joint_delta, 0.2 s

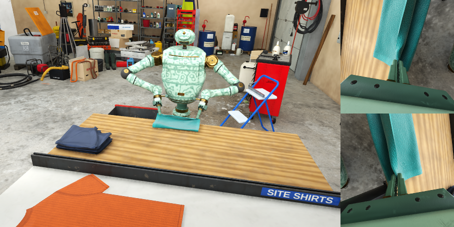R joints 72 49 -115 130 25 -71 35, 387 -140 876, 58 27 -77, 80 0 61, 4. L joints 34 56 -72 131 28 -71 8, 389 168 876, 60 -25 -76, -79 -1 -61, 3. Torso joints 374. Base. Camera 2214 216 1697, -91 -13 -40, -16 99 3

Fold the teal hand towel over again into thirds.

R488500499499479497507498 L492498497497485504502499 B500500500
